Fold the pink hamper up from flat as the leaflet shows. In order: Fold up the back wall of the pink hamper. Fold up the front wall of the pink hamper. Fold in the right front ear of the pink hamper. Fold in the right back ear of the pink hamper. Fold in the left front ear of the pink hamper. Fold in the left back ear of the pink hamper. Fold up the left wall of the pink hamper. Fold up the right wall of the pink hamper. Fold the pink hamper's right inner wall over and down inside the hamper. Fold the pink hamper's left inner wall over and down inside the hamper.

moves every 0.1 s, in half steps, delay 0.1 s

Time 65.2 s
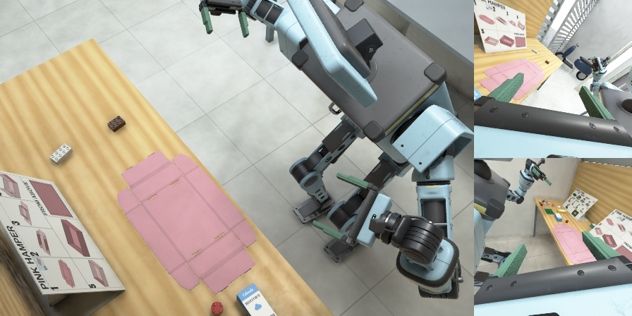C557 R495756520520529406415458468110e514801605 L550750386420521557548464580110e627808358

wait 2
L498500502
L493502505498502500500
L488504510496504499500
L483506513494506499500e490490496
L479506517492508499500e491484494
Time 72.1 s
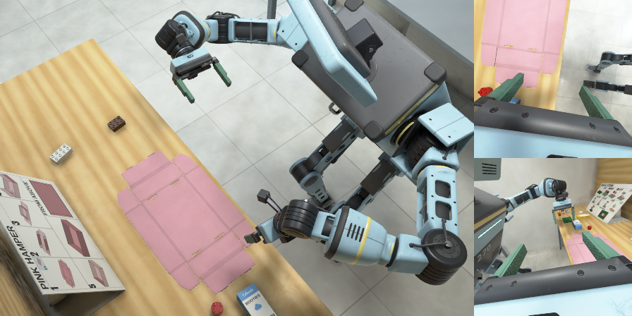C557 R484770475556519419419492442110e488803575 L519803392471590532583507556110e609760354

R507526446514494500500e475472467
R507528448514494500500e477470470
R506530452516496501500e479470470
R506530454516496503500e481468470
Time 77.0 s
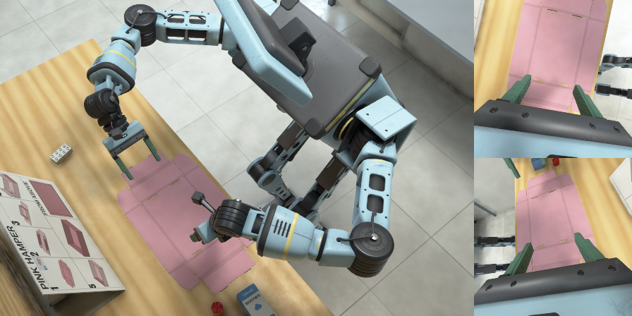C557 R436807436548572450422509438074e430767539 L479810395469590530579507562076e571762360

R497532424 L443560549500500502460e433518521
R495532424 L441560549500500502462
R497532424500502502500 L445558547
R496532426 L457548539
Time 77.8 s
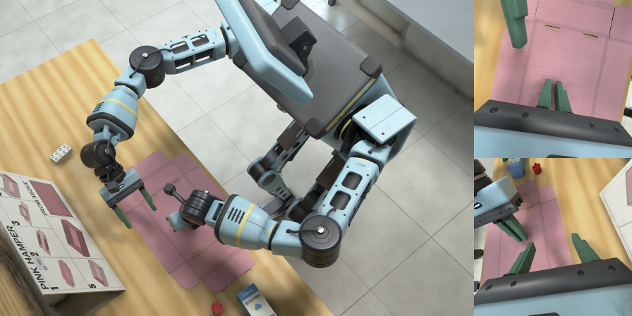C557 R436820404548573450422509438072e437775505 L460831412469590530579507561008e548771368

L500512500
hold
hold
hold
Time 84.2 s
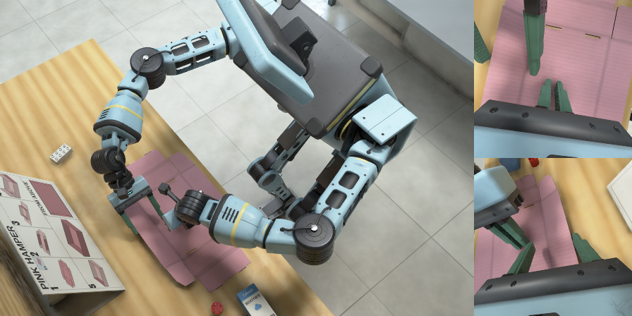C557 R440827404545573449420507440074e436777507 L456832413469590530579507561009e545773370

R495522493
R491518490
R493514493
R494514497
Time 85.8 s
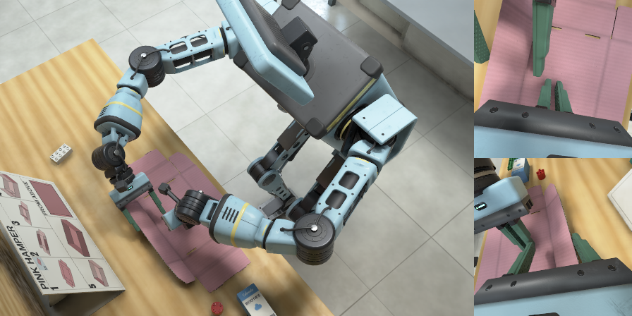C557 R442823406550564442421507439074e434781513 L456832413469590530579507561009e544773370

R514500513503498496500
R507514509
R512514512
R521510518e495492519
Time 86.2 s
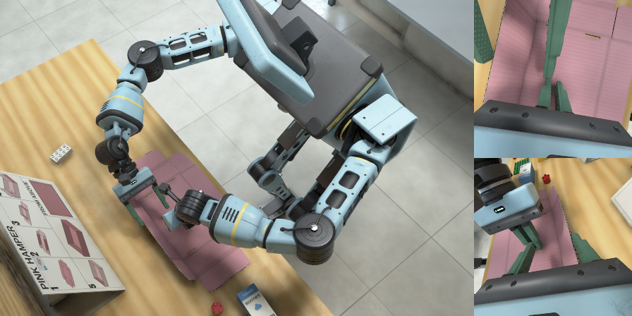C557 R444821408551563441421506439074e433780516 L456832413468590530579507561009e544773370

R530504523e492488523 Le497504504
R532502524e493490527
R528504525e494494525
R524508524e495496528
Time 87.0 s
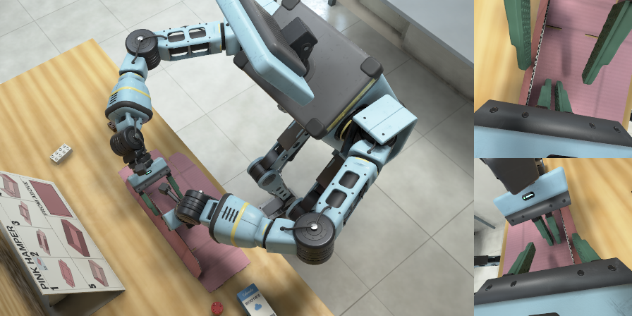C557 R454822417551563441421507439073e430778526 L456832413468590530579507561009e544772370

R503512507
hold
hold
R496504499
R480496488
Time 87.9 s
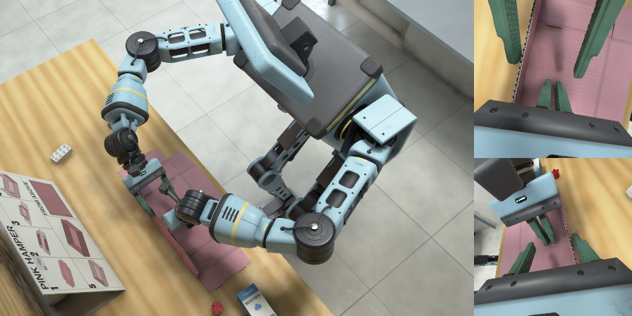C557 R449820414552563442422508439072e431778523 L456832413468590530579507561009e544772370

R456466495
R472476499
hold
hold
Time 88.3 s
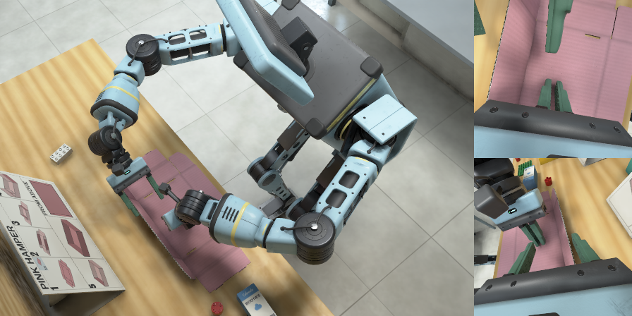C557 R441814412552563442421508439072e432776519 L456832413468590530579507561009e544772370

hold
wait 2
R494506497
R493508495
hold
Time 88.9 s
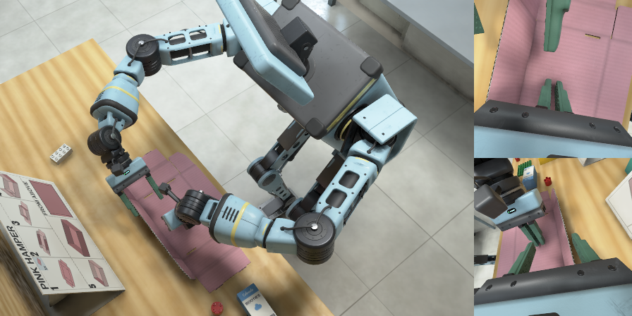C557 R441815412552563442421508439072e432776519 L456832413468590530579507561009e544772370

hold
hold
R517504517
R538506537e489490551
R554508552e489486567
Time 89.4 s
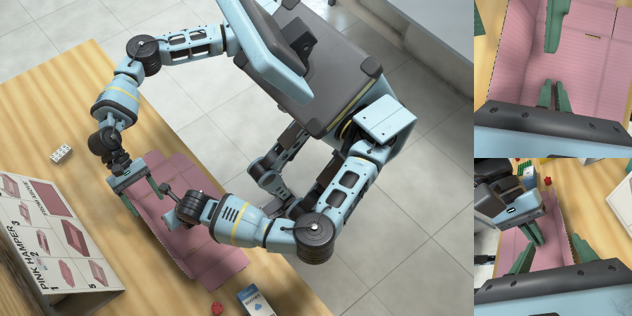C557 R442815413552563442421508439072e431777520 L456832413468590530579507561009e544772370

R566510554e491488563
R572514553499500504500e494488558
R573518549501500508500e498478548
R575520545502500513500
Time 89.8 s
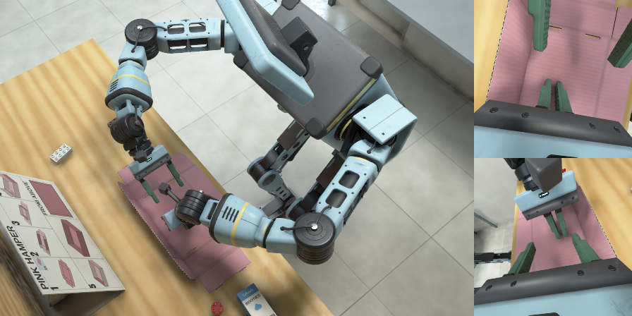C557 R456817425550564442421507439072e429774534 L456832413468590530579507561009e544772370

R578524540501498516500
R573538533501498518500
R565546523501500518500
R543544511502500514500
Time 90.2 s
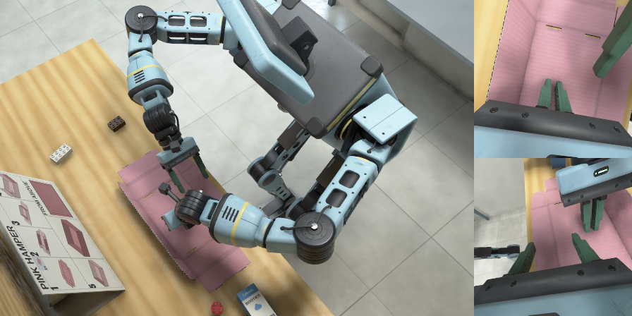C557 R473822434542569442421497439072e430766539 L456832413468590530579507561009e544772370

R518536501501498508500
R502526498
R498518498502500500500
R496512497
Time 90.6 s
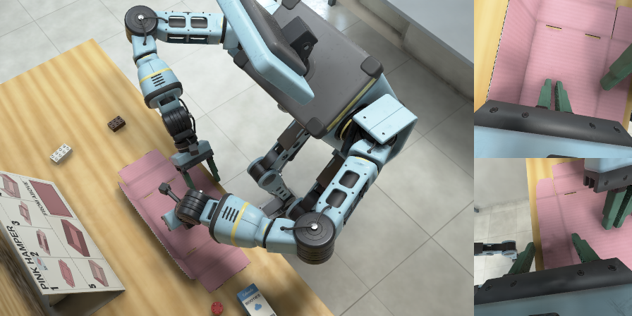C557 R479830436537572442422491439072e430763535 L456832413468590530579507561009e544772370

R496512497e499498494
R496510497
R496510497
R496512499
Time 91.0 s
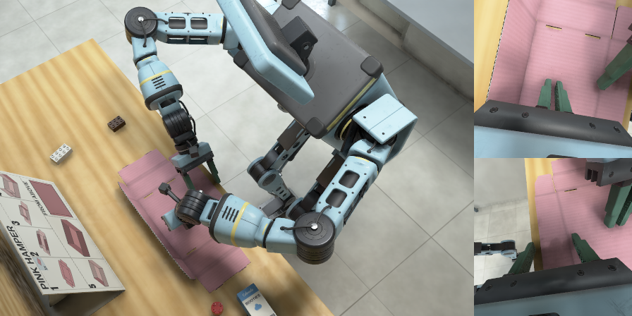C557 R479832435537573442422491439072e430763534 L456832413468590530579507561009e544772370

R496512499
R496514499
hold
hold
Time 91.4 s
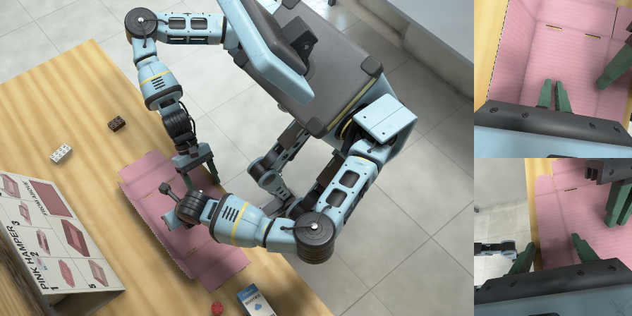C557 R479832435537572442421492439072e430764534 L456832413468590530579507561009e544772370

R491512494
R486510489
R480508486 L502532500
R476506484 L506532503
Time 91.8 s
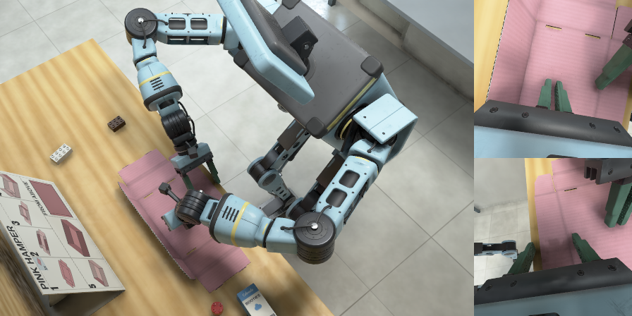C557 R479832435538572443422493438073e430765534 L456832413468590530579507561009e544772370

R480504486
R486504489
hold
hold
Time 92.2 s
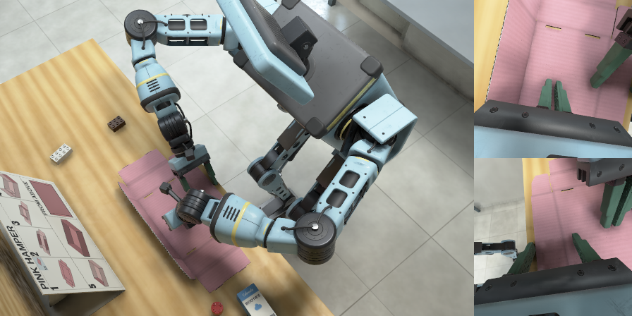C557 R477832434539573444422493438074e430766533 L456832413467590530578508562007e545772370

R487496492
R488490490497504504500
R488484490
R486484489
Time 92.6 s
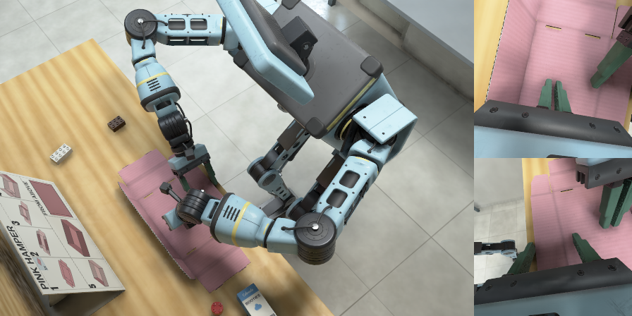C557 R477831434538573443422493438074e430765533 L456832413467590530578509562007e545772370

R486482487
R484482487
hold
R486494489
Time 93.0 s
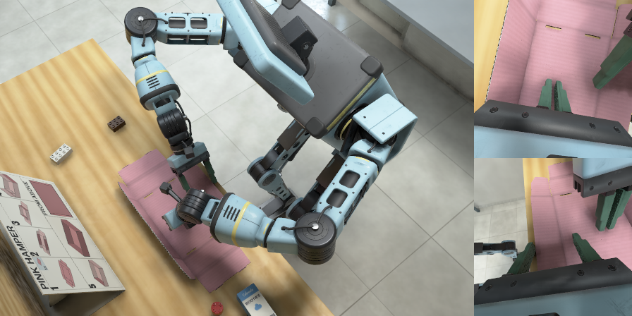C557 R476828434538573444422493438074e430764534 L456832413467590530578509562007e545772370

hold
hold
hold
R489504492
R491514492e499496496
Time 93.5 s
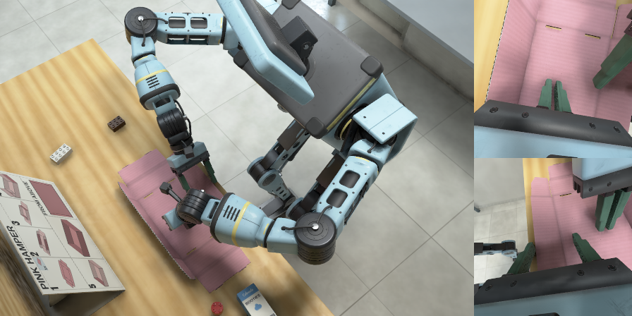C557 R476828434538573444422493438074e430764534 L456832413467590530578509562007e545772370

R498516498
R504512503
R504510501
R500510500
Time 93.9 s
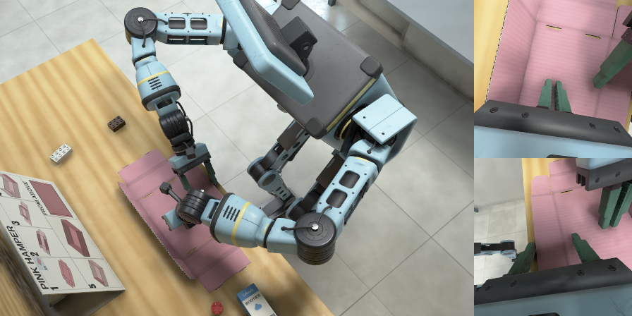C557 R477831434537573442421492439072e430763533 L456832413467590530578508562008e545772370

R492508497
R489504494 L506532503
R487504492
R489502492
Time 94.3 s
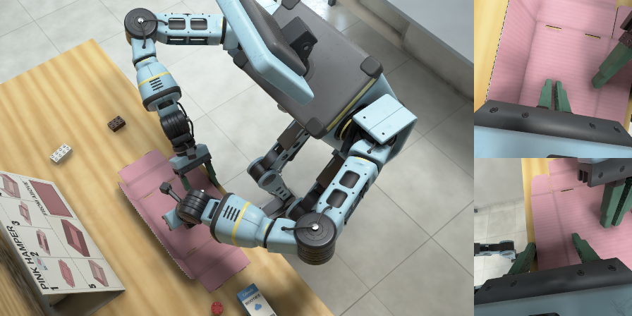C557 R477832434537573442421491439073e430764533 L456832413467590530578509562007e545772370

R487496492498500500500
R485484491494500499500
R482472489489502496500
R476466486485502493500
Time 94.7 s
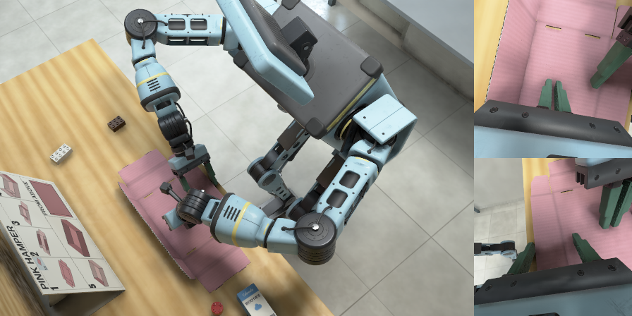C557 R477831434539572442422492438074e430765534 L456832413467590530578509562007e545772370

R472466483485500493500
R498504498500500500500 L496504497500500500505
L498504500500500500504
L498504500500500500503
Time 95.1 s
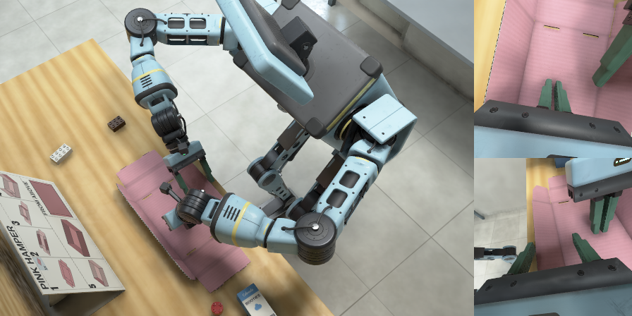C557 R475827433542567439422493438072e429768538 L456832413467590529578509562008e545772370

L500504502500500500497
hold
hold
R508502503506500503500 L500510500
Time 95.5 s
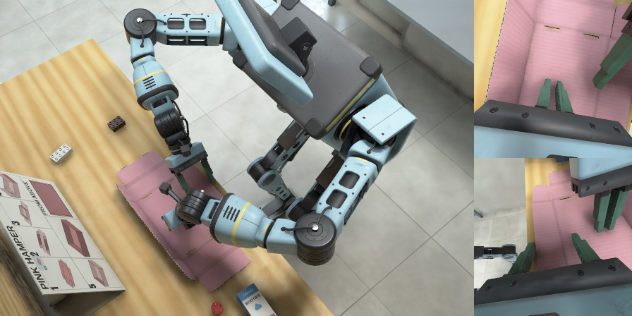C557 R476828433541568439422492438072e430767537 L456832413466589529578509562007e545772370

R514502511509498510500 L500518500
R513508508507498509500 L500526500
R505516505 L500534500
R496518499502500500500 L500536500
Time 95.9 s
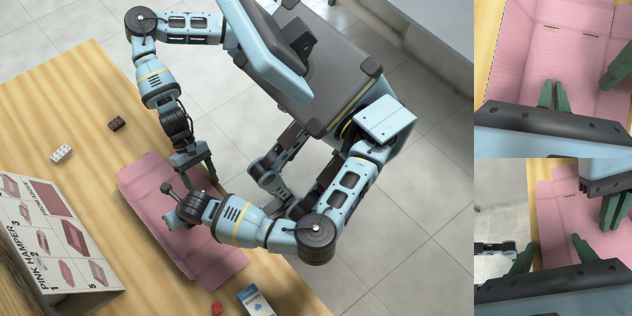C557 R478829435538572442423491437072e430763535 L456832413465589530578510562007e545772370

R493516495
R491510492
R489504492 L502536500
R487502492
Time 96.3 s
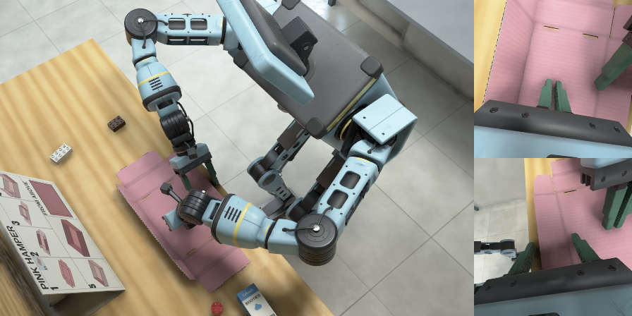C557 R478831434538573443423491437072e430765533 L456832413465589530578510562007e546773369

R487502492 L504536503
hold
hold
R493502495
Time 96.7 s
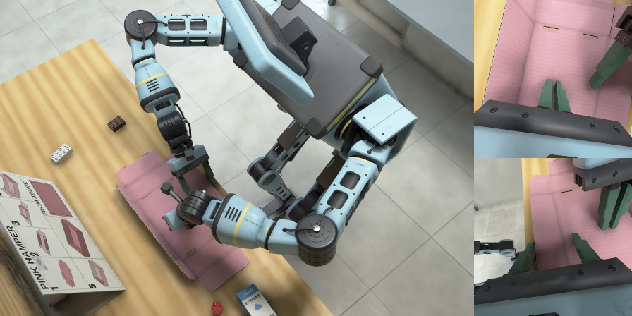C557 R476832433538573443423491437072e430766533 L456832413465589530578510562006e546773369

R491502492
R491502492
hold
hold
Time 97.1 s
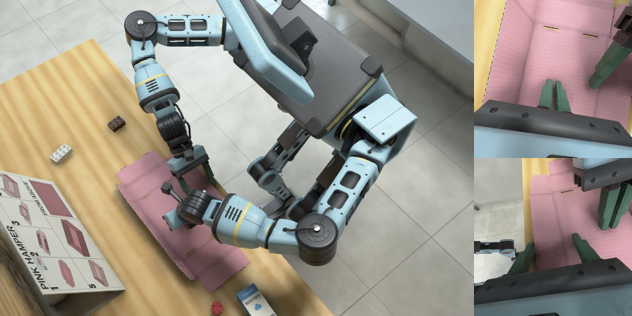C557 R476832433539573444423492437073e430766533 L456832413465589529578510562006e546773369

R489494492498502500500
R487486492494502497500
R482476489491502494500
R478472486487502492500
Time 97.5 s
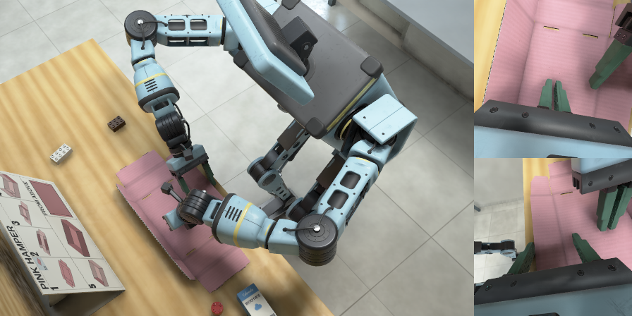C557 R476830433540572443423492437074e430767534 L456832413464589529578510562006e546773369

R474470483485500491500
R471474481485500493500
R469478478e498506510
R469484478e501494496
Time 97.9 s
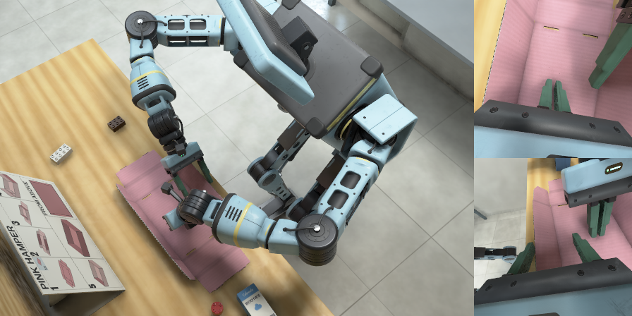C557 R474824431545564438423493436074e429772538 L456832413464589529578511562006e546773369

R476498484
R481510491
R480510488
R473498479
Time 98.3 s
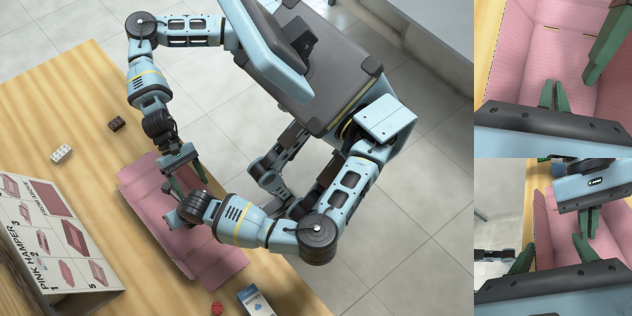C557 R471822429546563437423493437073e429772538 L456832413464589529578511562006e546772369

R468494474
R464498474
R462502475
R463504479
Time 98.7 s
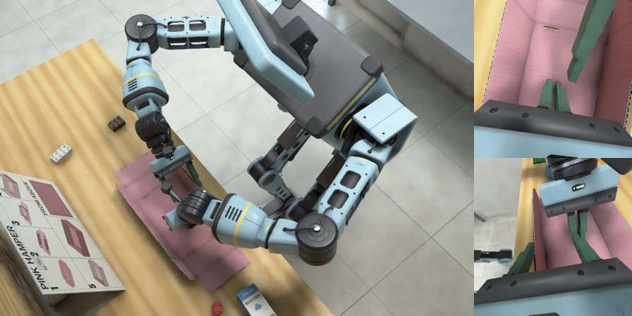C557 R466821425545563437423492437073e429773535 L456832413464589529578510562006e546772369

R464510484
R466514486
R471516489
R477514492
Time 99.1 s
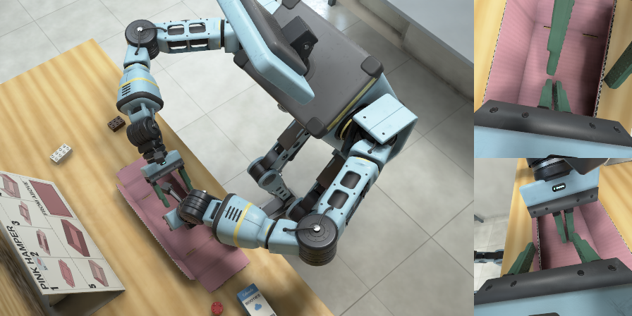C557 R460822422545563437423492437073e429776533 L456832413464589530578510562006e546772369

R485510495
hold
hold
R496504499
R510494512
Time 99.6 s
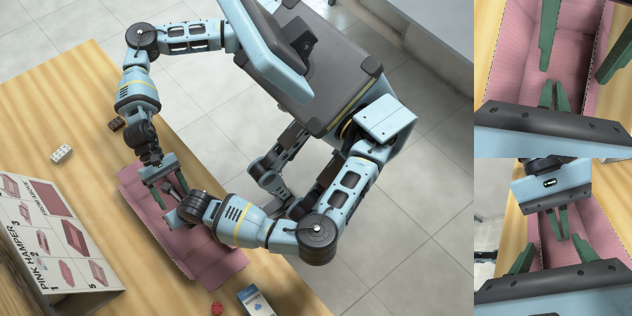C557 R458823421545563437423492437073e430777532 L456832413464589530578510562006e546772369

R528484527
R538484539e498468534
R538484541
R525474541500500500500
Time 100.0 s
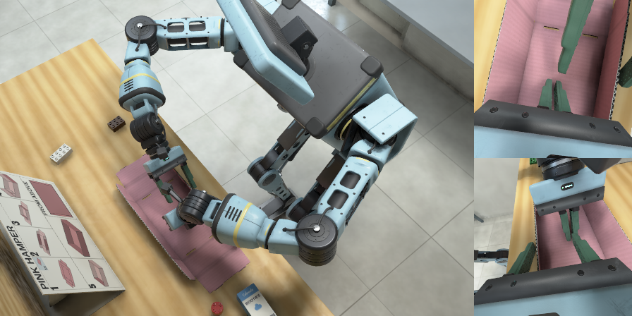C557 R464821426544563436422491437072e429773537 L456832413465589530578510562006e546772369

R512466537
R502478523
hold
R498500498
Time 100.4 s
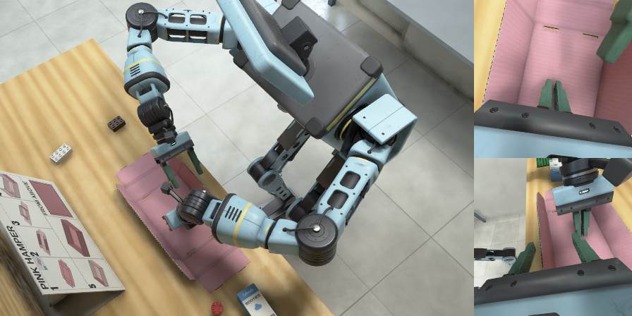C557 R467815434544563436422491438072e430769545 L456832413465589529578510562006e546772369

hold
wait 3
R496500499
hold
hold
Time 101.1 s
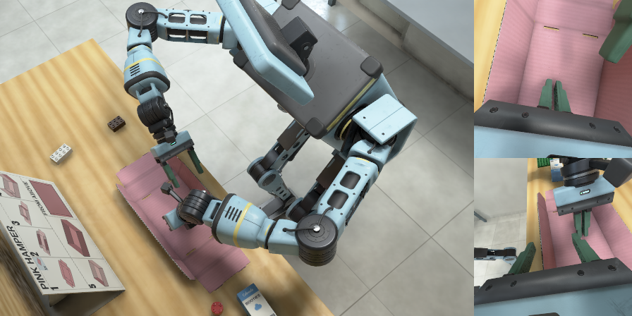C557 R468814434544563436422491437072e430769545 L456832413465589530578510562006e546772369

R498502498
hold
R497504516502506498460
R494506546506514499460 L502536500
R491510576510522500460 L502534500
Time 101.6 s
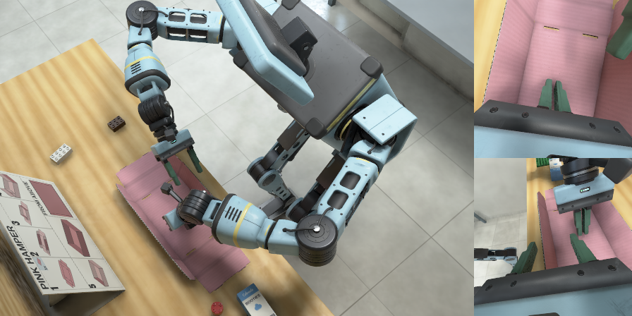C557 R467815436542564436420492440058e430768546 L456832413465589530578510562007e546772369

R492514594513524498460 L502530500
R489524602514524498472e527490600 L502526500
R477534598514522498500e532502599 L502522500
R473544576513522498500
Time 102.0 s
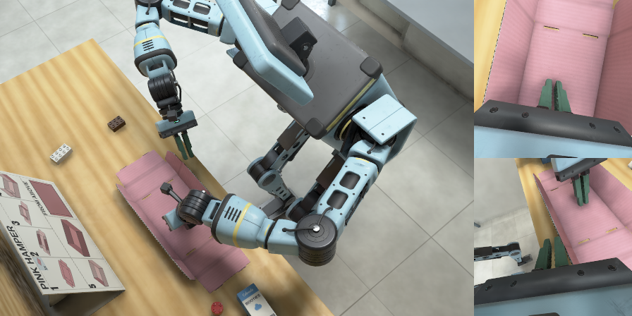C557 R465818457531569435411497455007e434765565 L456832413465589530578510562007e546773369

R473552550513524498500 L502520500
R461542516510518500500
R434516481506508501500
R427496455
